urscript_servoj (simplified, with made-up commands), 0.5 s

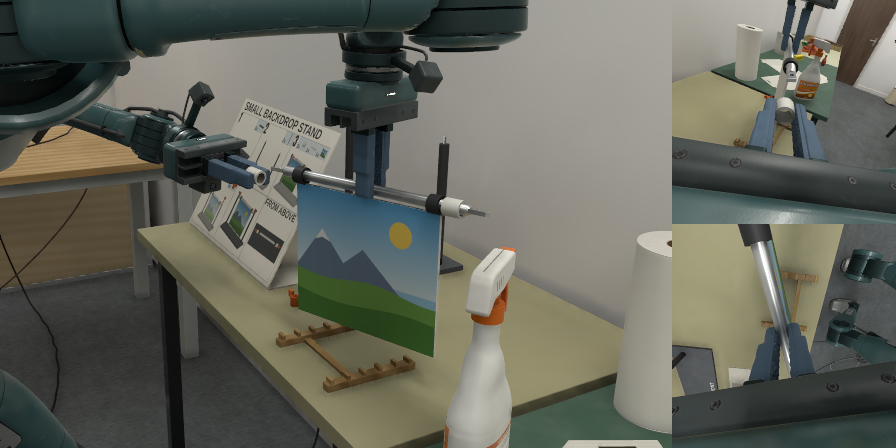R joints 93 28 -94 101 -88 87 -37, 439 -76 230, 0 0 -100, -94 -35 0, 12. L joints 13 65 -47 119 -22 25 -109, 375 110 202, 33 -94 -10, -94 -33 1, 18. Torso joints 349. Base. Camera -23 -804 465, 47 82 -31, 87 -49 2
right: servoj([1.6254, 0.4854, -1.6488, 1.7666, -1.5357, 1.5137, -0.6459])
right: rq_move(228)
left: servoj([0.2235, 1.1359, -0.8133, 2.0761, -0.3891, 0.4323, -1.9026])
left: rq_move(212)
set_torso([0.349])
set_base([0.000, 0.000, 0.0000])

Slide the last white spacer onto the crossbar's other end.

right: servoj([1.6268, 0.4855, -1.6481, 1.7675, -1.5350, 1.5150, -0.6450])
right: rq_move(255)
left: servoj([0.1400, 1.0863, -0.7217, 2.0902, -0.3236, 0.4452, -1.9896])
left: rq_move(255)
set_base([0.000, 0.000, -0.0001])
